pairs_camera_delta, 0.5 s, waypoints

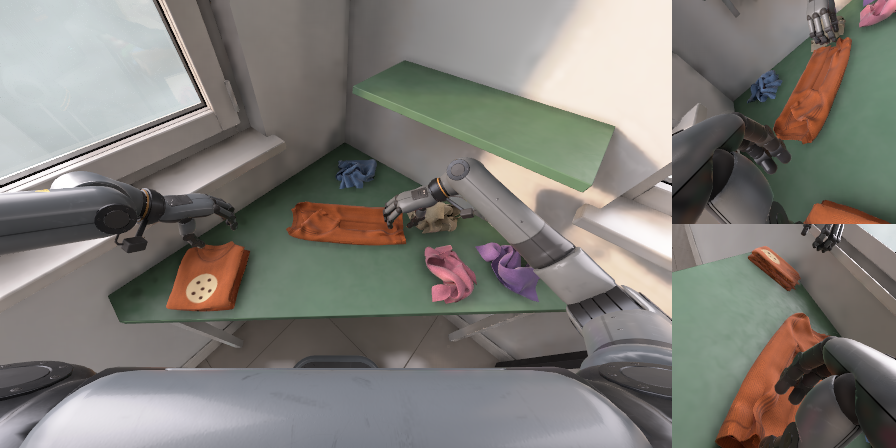R 197 -1 682, -9 58 81, -100 -8 -5, 43, tips 17 17 123, 26 76 125, 6 77 124, -15 77 121. L -288 21 536, 1 58 81, -70 59 -41, 62, tips 17 -7 123, 27 -86 125, 6 -86 125, -16 -86 121. Base. Head 0 54. Camera 1401, 0 -58 -81

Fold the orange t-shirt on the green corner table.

R: position x=-9 y=-26 z=+14 rotation rx=-0.1 ry=-0.1 rz=+0.0 grip=+1 thumb thumb_x=+0 thumb_y=-1 thumb_z=+0 index index_x=+0 index_y=+0 index_z=+0 middle middle_x=+0 middle_y=+0 middle_z=+0 ring ring_x=+0 ring_y=+0 ring_z=+0 | L: position x=+0 y=-1 z=+0 rotation rx=+0.0 ry=-0.1 rz=-0.1 thumb thumb_x=+0 thumb_y=+0 thumb_z=+0 index index_x=+0 index_y=+0 index_z=+0 middle middle_x=+0 middle_y=+0 middle_z=+0 ring ring_x=+0 ring_y=+0 ring_z=+0 | base forward=+0 left=+0 turn_left=+0.0
